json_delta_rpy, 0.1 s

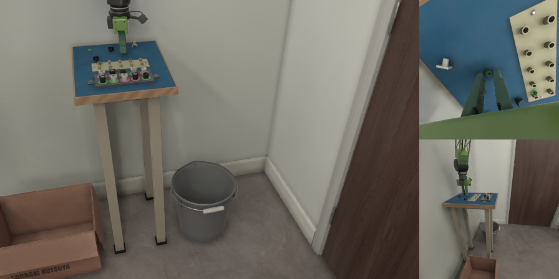R 1015 56 809, 0 0 -100, -80 -61 0, 19. Camera -46 -848 1401, 73 37 -58, 47 -88 4

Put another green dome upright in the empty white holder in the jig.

{"arm": {"position": {"x": -0.6, "y": 0.1, "z": -2.3}}}
